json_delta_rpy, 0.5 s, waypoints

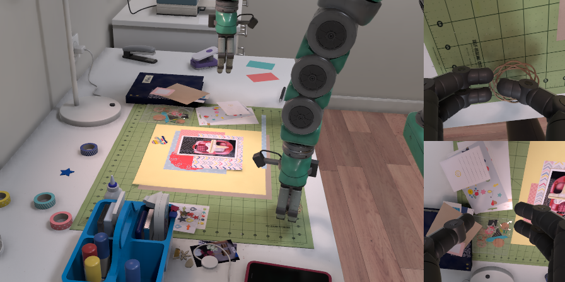R 640 -349 925, 1 -4 -100, -18 98 -4, 45, tips 0 -31 146, 12 30 146, -12 31 147. L 451 100 776, 1 0 -100, -16 -99 0, 4, tips 0 11 129, 12 -9 131, -12 -10 131. Camera 529 900 1377, 9 -87 -49, -99 -13 4

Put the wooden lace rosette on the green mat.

{"right": {"position": {"x": 0.1, "y": 0.0, "z": -0.3}, "thumb": {"thumb_x": 0.0, "thumb_y": -0.1, "thumb_z": -0.4}, "index": {"index_x": 0.0, "index_y": 0.5, "index_z": -0.1}, "middle": {"middle_x": 0.0, "middle_y": -0.2, "middle_z": 0.2}}, "left": {"position": {"x": 63.4, "y": -60.5, "z": 24.1}, "rotation": {"roll": 0.1, "pitch": 0.1, "yaw": -4.4}, "grip": 0.00, "thumb": {"thumb_x": 0.0, "thumb_y": -1.3, "thumb_z": -0.5}, "index": {"index_x": 0.0, "index_y": 1.2, "index_z": -0.6}, "middle": {"middle_x": 0.0, "middle_y": 1.9, "middle_z": -0.5}}}
